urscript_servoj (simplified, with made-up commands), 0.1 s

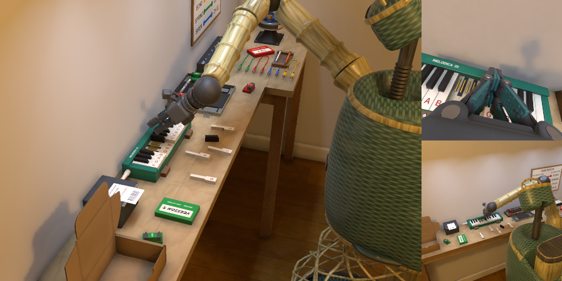R joints 123 26 62 119 61 69 103, 754 8 89, 73 -2 -68, -3 -100 0, 0. Torso joints 472. Camera 240 1367 973, 20 -82 -54, -97 -25 3
servoj([2.1539, 0.4591, 1.0888, 2.0775, 1.0707, 1.2102, 1.7896])
rq_move(255)
set_torso([0.472])

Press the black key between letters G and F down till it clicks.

sync()
